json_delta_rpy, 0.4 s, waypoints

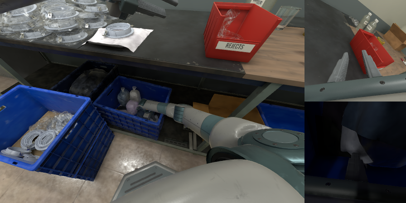R 609 -242 208, -10 -33 -94, 74 -66 15, 0. L 513 -231 1037, 21 -93 -31, -64 -37 67, 40. Camera 126 -29 1105, 60 -24 -77, -37 -93 0

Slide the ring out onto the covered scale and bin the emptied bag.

{"right": {"position": {"x": 8.6, "y": -4.1, "z": 9.8}, "rotation": {"roll": -0.1, "pitch": -1.6, "yaw": 0.5}, "grip": 0.03}, "left": {"position": {"x": 0.1, "y": 0.1, "z": -0.1}}}
